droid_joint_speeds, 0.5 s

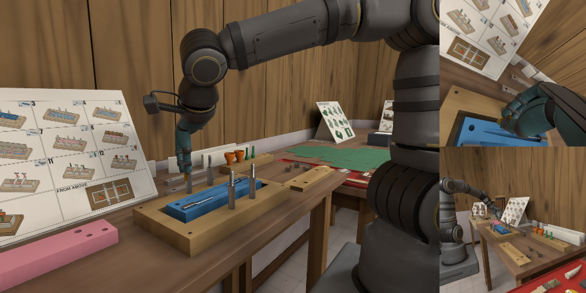R joints -56 -5 -15 111 -40 66 85, 402 166 109, 0 0 -100, 87 -50 0, 0, tips 13 33 104, 20 45 105, 5 46 105. Torso joints 416. Base. Camera 31 473 238, 67 -72 -18, -74 -68 -1

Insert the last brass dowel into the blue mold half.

[-0.01, 0.09, 0.04, 0.05, -0.02, -0.08, 0.14, 1.00, 0.000, 0.000, 0.000, 0.000, 0.000, 0.000, 0.000, 0.000, 0.000, 0.000, 0.000, 0.000, 0.000]
